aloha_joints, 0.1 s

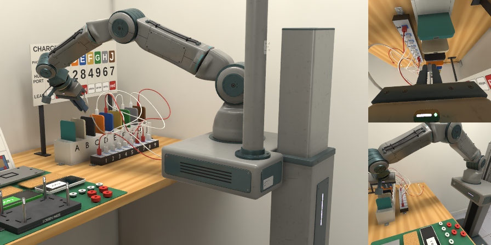R joints -18 60 -9 59 -35 74 -66, 718 13 199, 3 -67 -74, 100 5 0, 11. Torso joints 588. Base. Camera -658 1197 503, 59 -78 -20, -79 -61 0
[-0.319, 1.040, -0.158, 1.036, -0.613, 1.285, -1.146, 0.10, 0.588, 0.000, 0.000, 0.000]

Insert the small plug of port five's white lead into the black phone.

[-0.319, 1.040, -0.158, 1.036, -0.613, 1.285, -1.146, 0.00, 0.588, 0.000, 0.000, 0.000]
